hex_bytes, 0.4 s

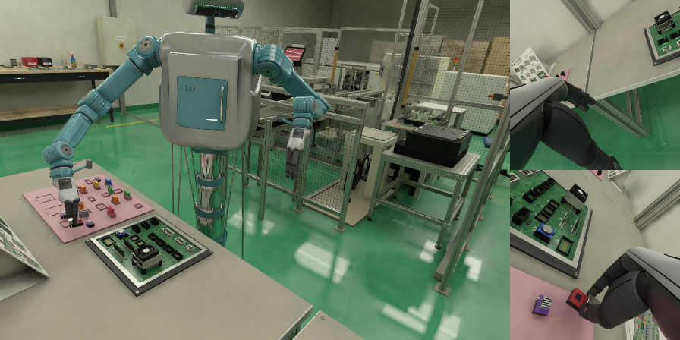R -552 569 881, 1 100 -3, 51 -4 -86, 4, tips 15 33 124, 16 58 125, 7 44 63. L 149 392 993, 0 100 0, 20 0 98, 96, tips 15 12 123, 21 -106 124, 4 -106 125. Base. Camera 622, 2 38 93, 100 -6 0

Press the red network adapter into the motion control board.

8EB8FD80C8087DFB64FFF800800800800800800800800800800800800800800800000800800800800800800800800800800800800
